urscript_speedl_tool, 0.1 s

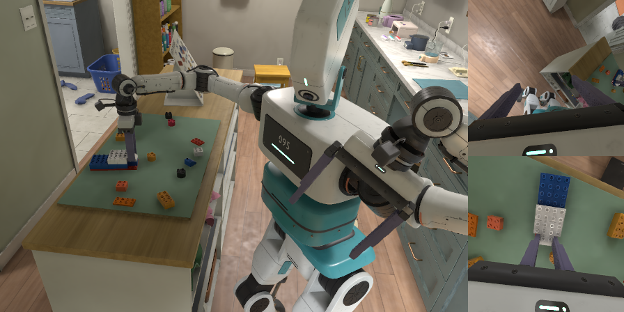R -330 714 1113, 0 100 -1, -10 1 100, 30. L 184 448 496, -43 90 7, -73 -39 56, 128. Base. Camera 770, 2 53 84, 100 -4 0

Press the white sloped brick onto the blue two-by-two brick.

speedl(in_tool([0.000, -0.001, -0.040, -0.04, -0.02, 0.01]), a=5) # right
rq_move(173) # right
speedl(in_tool([0.000, 0.000, 0.000, 0.00, 0.00, 0.00]), a=5) # left
rq_move(0) # left
set_base([0.000, 0.000, 0.00])
